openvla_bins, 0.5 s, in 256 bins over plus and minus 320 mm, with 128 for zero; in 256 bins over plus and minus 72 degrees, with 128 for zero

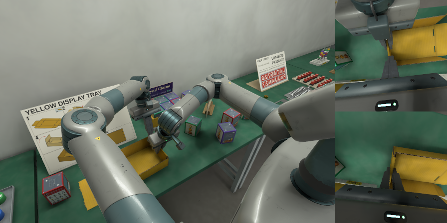R -43 183 846, -20 57 80, -82 35 -45, 9. L -79 118 847, 14 89 43, -82 35 -46, 0. Base. Camera 1503, 0 -79 -61

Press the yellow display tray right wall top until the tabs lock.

128 128 128 129 128 128 9 128 128 127 128 128 128 0 128 128 128
